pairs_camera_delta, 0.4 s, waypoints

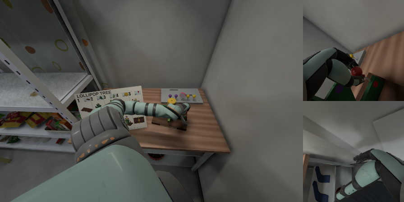R 276 541 262, -10 -46 88, 77 52 37, 81, tips 13 -10 103, 18 89 104, 3 90 105. L 224 72 669, 27 46 84, -64 74 -20, 23, tips 13 -20 105, 18 -56 105, 4 -55 106. Base. Head 56 42. Camera 640, -5 -72 -70

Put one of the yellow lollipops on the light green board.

R: position x=+0 y=-1 z=+0 rotation rx=+0.2 ry=+0.0 rz=+0.0 | L: position x=-6 y=-7 z=-14 rotation rx=+0.1 ry=+0.4 rz=+0.3 grip=+24 thumb thumb_x=+0 thumb_y=+11 thumb_z=+0 index index_x=+0 index_y=-12 index_z=+1 middle middle_x=+0 middle_y=-15 middle_z=+0 | base forward=+0 left=+0 turn_left=+0.0 | head pan=-0.1 tilt=+0.0
